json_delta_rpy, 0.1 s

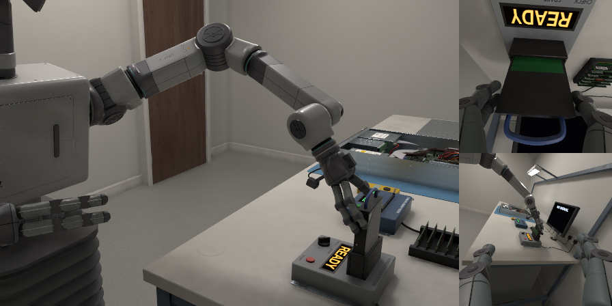R 484 -115 1101, 36 93 -7, 87 -31 38, 126, tips 0 -75 146, 12 74 147, -12 74 147. L 750 399 972, 64 -1 -77, 0 100 -1, 111, tips 0 66 146, 12 -62 147, -12 -62 147. Camera 979 -447 1358, -55 78 -29, 82 58 0

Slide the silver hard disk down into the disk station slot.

{"left": {"position": {"x": -1.9, "y": 0.3, "z": 6.4}, "rotation": {"roll": 0.3, "pitch": -0.4, "yaw": 0.0}, "grip": 0.95, "thumb": {"thumb_x": 0.0, "thumb_y": 5.4, "thumb_z": -0.4}, "index": {"index_x": 0.0, "index_y": -6.8, "index_z": 0.1}, "middle": {"middle_x": 0.0, "middle_y": -5.8, "middle_z": 0.0}}}
